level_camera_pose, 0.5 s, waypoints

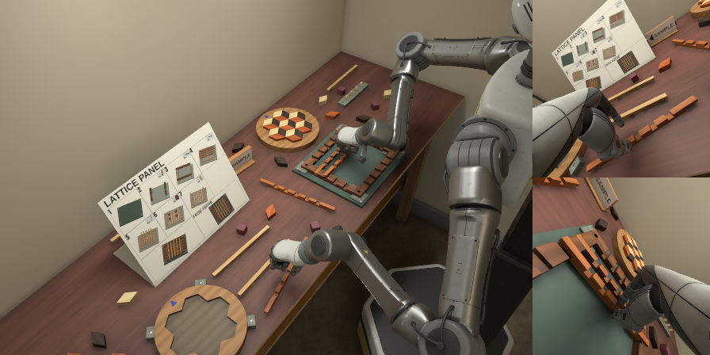R 272 1127 1228, 22 92 34, -80 -3 60, 0, tips 17 41 133, 18 62 135, 7 49 68, -11 47 60. L 34 1109 731, -5 100 3, 89 6 -45, 15, tips 15 -28 134, 16 -72 136, 7 -47 80, -11 -44 71. Base. Camera 1966, -1 71 70, 100 2 0
R568782557522592534420497560000t500500500i500500500m500500500r500500500 L509777433495600503589506455015t500500500i500500500m500500500r500500500 B500500500

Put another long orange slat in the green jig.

R568784557521592534420497560000t504540477i509457472m500500501r500499500 Lm499500499
